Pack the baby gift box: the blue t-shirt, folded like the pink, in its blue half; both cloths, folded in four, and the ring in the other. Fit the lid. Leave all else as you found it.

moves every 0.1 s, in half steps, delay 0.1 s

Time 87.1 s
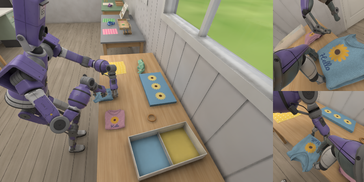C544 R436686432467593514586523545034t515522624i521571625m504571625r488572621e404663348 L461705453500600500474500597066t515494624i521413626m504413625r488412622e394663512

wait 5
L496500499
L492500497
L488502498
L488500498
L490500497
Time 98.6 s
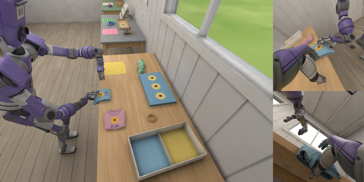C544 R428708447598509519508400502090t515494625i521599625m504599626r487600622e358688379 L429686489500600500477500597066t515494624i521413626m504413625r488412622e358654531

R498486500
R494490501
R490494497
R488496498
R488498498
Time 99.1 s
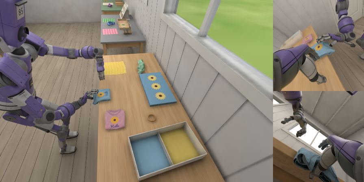C544 R427705446598509519509400502090t515494625i521599625m504599626r487600622e358688376 L429686489500600500477500597066t515494624i521413626m504413625r488412622e358654531

R488498498
R488498498
R492498499
hold
hold
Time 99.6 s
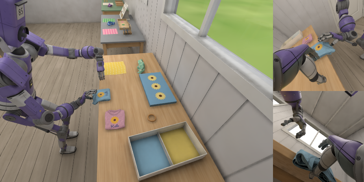C544 R424704446598509519508400502090t515494625i521599625m504599626r487600622e356688374 L429686489500600500477500597066t515494624i521413626m504413625r488412622e358654531

Rt500502500i500497500m500498500r500498500
Rt500504500i500495500m500495500r500496500
Ri500495500r500496500
Rt500503500i500495500m500495500r500496500
Rt500503500i500495500m500495500r500496500
Rt500503500i500495500m500495500r500496500
Rt500503500i500495500m500495500r500495500
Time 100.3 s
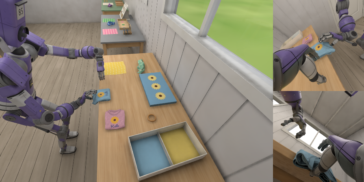C544 R424704446598509519508400502076t515500625i521590625m504592625r488593622e356688374 L429686489500600500477500597066t515494624i521413626m504413625r488412622e358654531

Rt500503500i500495500m500495500r500495500
Rt500503500i500495500m500495500r500495500
Rt500503500i500495500m500495500r500495500
Rt500503500i500495500m500495500r500495500
Rt500503500i500495500m500495500r500495500
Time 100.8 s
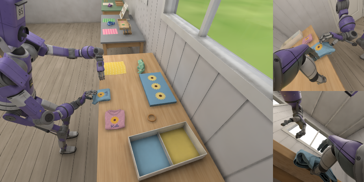C544 R424704446598509519508400502064t515504625i521583625m504584626r488586622e356688374 L429686489500600500477500597066t515494624i521413626m504413625r488412622e358654531

Rt500503500i500495500m500495500r500495500
Rt500503500i500495500m500495500r500495500
Rt500503500i500495500m500495500r500495500
Rt500504500i500495500m500495500r500495500
Rt500504500i500495500m500495500r500495500
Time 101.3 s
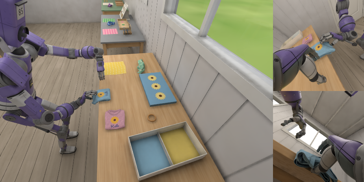C544 R424704446598509519508400502052t515508625i521575625m504576626r488578622e356688374 L429686489500600500477500597066t515494624i521413626m504413625r488412622e358654531

Rt500504500i500495500m500495500r500495500
Rt500505500i500495500m500495500r500495500
Rt500505500i500495500m500495500r500495500
Rt500506500i500495500m500494500r500495500
Rt500506500i500495500m500494500r500495500
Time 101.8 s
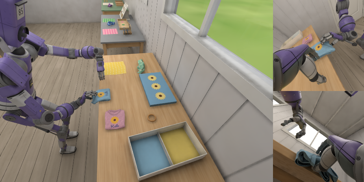C544 R424704446598509519508400502037t515515625i521567625m504568626r488570622e356688374 L429686489500600500477500597066t515494624i521413626m504413625r488412622e358654531

Rt500507500i500495500m500494500r500495500
Rt500507500i500495500m500494500r500495500
Rt500507500i500495500m500494500r500495500
Rt500507500i500495500m500494500r500495500
Rt500507500i500494500m500494500r500494500
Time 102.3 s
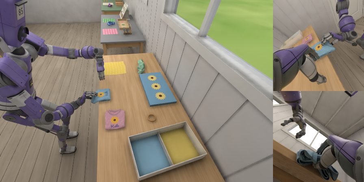C544 R424704446598509519508400502019t515525625i521559626m504558626r488562622e356688374 L429686489500600500477500597066t515494624i521413626m504413625r488412622e358654531

Rt500507500i500494500m500494500r500494500
Rt500508499i500494499m500494499r500494500
Rt500508499i500493499m500493499r500494500
Rt500505499i500493499m500493499r500494500
Rt500504499i500493498r500494500
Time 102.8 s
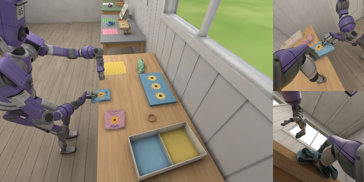C544 R424704446598509519508400502008t515530625i521553626m504552627r488553622e356688374 L429686489500600500477500597066t515494624i521413626m504413625r488412622e358654531

Rt501518496i499491497m500494497r500495499
Rt502530490i499486494m501492495
R502500500t504539484i498480491m501489493
hold
R502498500t503538484m502488494
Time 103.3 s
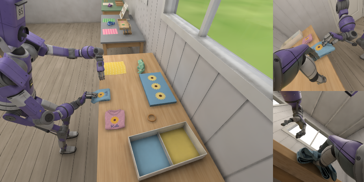C544 R424704446598509519508400502005t516531626i522551626m502550626r487548622e356688374 L429686489500600500477500597066t515494624i521413626m504413625r488412622e358654531

Ri497480490
Rm502488494
R502500500
hold
hold
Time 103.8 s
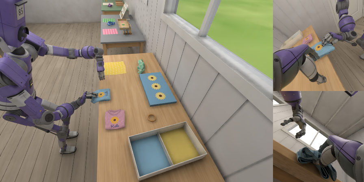C544 R425704446598509519508400502004t517531626i522551626m508550627r487548622e357688374 L429686489500600500477500597066t515494624i521413626m504413625r488412622e358654531

hold
hold
hold
hold
R502500502
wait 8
R502500500
hold
R502502500
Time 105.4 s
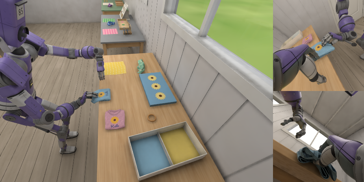C544 R425704446598509519508400502004t517531626i522551626m508550627r487548622e357688374 L429686489500600500477500597066t515494624i521413626m504413625r488412622e358654531

hold
hold
R502500502
R502502502
R502502500
R502502500
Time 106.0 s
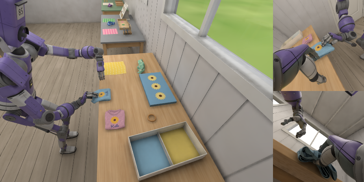C544 R425704446598509519508400502004t517531626i522551626m508550627r487548622e357688375 L429686489500600500477500597066t515494624i521413626m504413625r488412622e358654531

hold
hold
R502500500
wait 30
R500498500500500502500 L500498502
R500494502499500504500 L499494504500498500500
R502490502499500506500 L497490506500496500500
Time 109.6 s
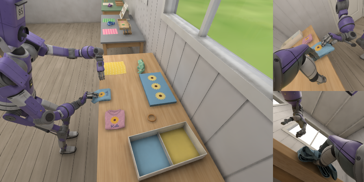C544 R426704446598509519509400502004t516531626i522550626m508550627r487548622e357688375 L429686489500600500477500597066t515494624i521413626m504413625r488412622e358653531

R502488500499500508500 L497490506500494500500
R502484500499500510500 L497488506500492500500
R502480500498500512500 L497484508500492500500
R504478499498500512500 L496480513500492500500
R504476499496500515500 L494478513500490500500
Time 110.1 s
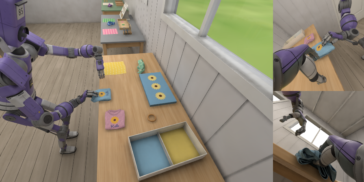C544 R426701447597518518517402503004t516531626i522550626m508550627r487548622e356688370 L428683491500600500472500596066t515494624i521413626m504413625r488412622e356653532

R504474501496500517500 L494478513500488500500
R506472501496500519500 L494476515500488500500
R508472503496500519500 L496474515500486500500
R510474503497500521500t503538483 L498476512500486500500
R510476503497500521500e505496489 L497480508500486500500
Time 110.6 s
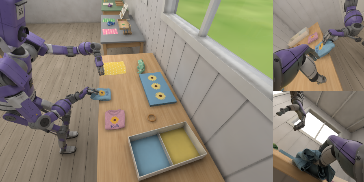C544 R428695447593533518533406506004t516531626i522550626m508550627r487548622e355687365 L427677495500600500462500592066t515494624i521413626m504413625r488412622e353651536

R512476502497500521500 L497480506500486500500
R514476502495500521500 L499480506500486500500
R516478502495500521500 L499480506500486500500
R517478504497498521500r500499500 L499480506500486500500
R517478504497500521500 L499482506500486500500
